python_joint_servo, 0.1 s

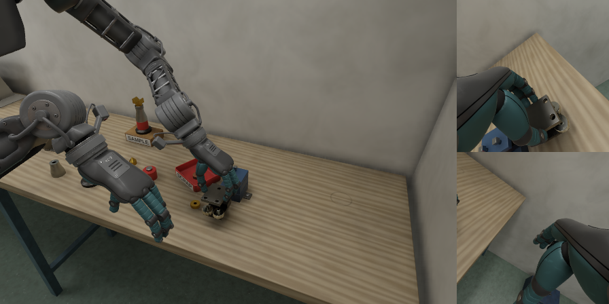R joints 9 5 -39 115 -14 -90 37, 459 -23 200, 0 0 -100, 100 0 0, 96, tips 15 -12 123, 21 106 124, 4 106 125, -13 107 122. L joints 20 43 -50 106 12 -61 57, 503 200 93, 1 -1 -100, -100 -1 -1, 47, tips 15 -15 124, 24 -77 125, 6 -77 125, -10 -43 56. Torso joints 579. Base. Camera 763 -308 597, -34 76 -56, 92 40 -1
right.servo_j([0.161, 0.087, -0.683, 2.000, -0.236, -1.564, 0.653])
right.gripper.move(0.096)
right.move_thumb(0.015, -0.012, 0.123)
right.move_index(0.021, 0.106, 0.124)
right.move_middle(0.004, 0.106, 0.125)
right.move_ring(-0.013, 0.107, 0.122)
left.servo_j([0.342, 0.759, -0.879, 1.844, 0.211, -1.063, 0.990])
left.gripper.move(0.047)
left.move_thumb(0.015, -0.015, 0.124)
left.move_index(0.024, -0.077, 0.125)
left.move_middle(0.006, -0.077, 0.125)
left.move_ring(-0.010, -0.043, 0.056)
torso.move(0.579)
base.move(0.000, 0.000, 0.000)

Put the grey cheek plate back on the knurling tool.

left.servo_j([0.341, 0.747, -0.876, 1.834, 0.200, -1.071, 1.002])
left.gripper.move(0.033)
left.move_thumb(0.016, -0.030, 0.122)
left.move_index(0.024, -0.069, 0.124)
left.move_middle(0.006, -0.070, 0.123)
left.move_ring(-0.010, -0.042, 0.056)
